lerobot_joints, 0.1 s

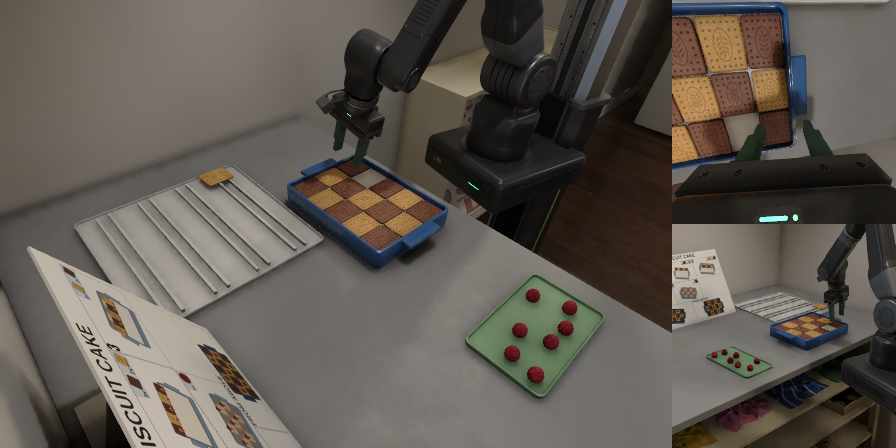R joints -4 32 114 -19 34 7, 435 -78 925, 4 -18 -98, 21 -96 18, 53. Torso joints 487. Base. Camera 885 628 1419, -40 -66 -64, -87 49 4
{"j1.pos": -3.7, "j2.pos": 32.0, "j3.pos": 113.8, "j4.pos": -18.8, "j5.pos": 33.9, "j6.pos": 7.2, "grip.pos": 48, "t1.pos": 487.4, "forward.pos": 0.0, "left.pos": 0.0, "turn_left.pos": 0.0}

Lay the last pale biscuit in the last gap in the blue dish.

{"j1.pos": 0.7, "j2.pos": 35.4, "j3.pos": 103.3, "j4.pos": -12.8, "j5.pos": 40.5, "j6.pos": -3.3, "grip.pos": 55, "t1.pos": 487.3, "forward.pos": 0.1, "left.pos": 0.0, "turn_left.pos": 0.0}
